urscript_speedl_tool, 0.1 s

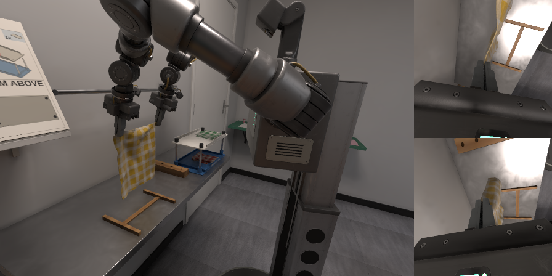R -203 196 879, -26 96 6, 88 26 -39, 2. L -291 197 681, -20 96 17, 88 26 -40, 2. Base. Camera 487, 2 28 96, 100 -7 0

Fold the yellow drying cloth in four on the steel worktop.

speedl(in_tool([0.009, 0.002, 0.006, -0.06, -0.18, 0.02]), a=5) # right
rq_move(255) # right
speedl(in_tool([-0.005, -0.001, 0.008, -0.07, 0.02, -0.01]), a=5) # left
rq_move(248) # left
set_base([0.000, 0.000, 0.00])
